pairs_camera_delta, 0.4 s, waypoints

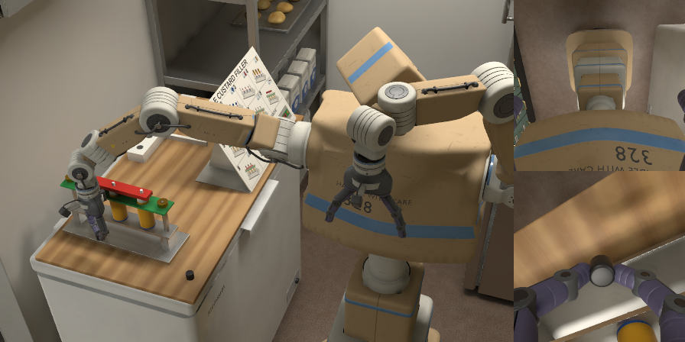R -427 170 1870, 5 78 62, -60 -48 64, 14, tips 0 -13 145, 0 17 146. L 217 106 1378, 5 78 63, -93 -19 31, 126, tips 0 75 146, 0 -74 147. Base. Camera 1390, -5 -78 -63

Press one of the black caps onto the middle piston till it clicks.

R: position x=+12 y=-117 z=-47 rotation rx=+0.9 ry=+14.7 rz=+11.2 grip=-14 thumb thumb_x=+0 thumb_y=+31 thumb_z=-19 index index_x=+0 index_y=-45 index_z=-32 | L: position x=+0 y=+0 z=+0 rotation rx=-0.1 ry=+0.0 rz=+0.0 | base forward=+0 left=+0 turn_left=+0.0
